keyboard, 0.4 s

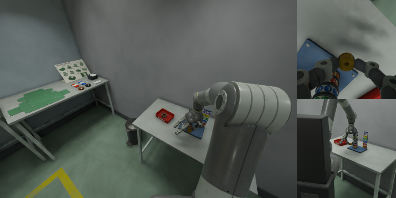R 311 631 507, -1 100 1, -100 -1 -4, 24, tips 0 -25 175, 30 106 171, 0 23 177, -30 103 172. Base. Camera 1544, 0 57 82, 100 0 0

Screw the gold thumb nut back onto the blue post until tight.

> d9 r88 w24 q9 x15 thumb 0 -1 0 middle 0 1 1 ring 0 -5 2
